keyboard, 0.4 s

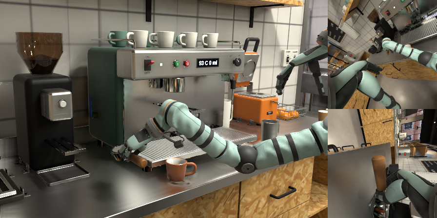R -104 359 991, -39 79 48, -78 -1 -63, 0, tips 15 32 104, 18 41 104, 2 46 105. L 338 115 820, 0 100 0, 99 0 -12, 81, tips 13 10 103, 18 -89 104, 3 -89 105. Camera 1371, 0 20 98, 100 -2 0

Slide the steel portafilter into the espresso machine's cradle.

R> d65 r52 w41 thumb -2 0 0
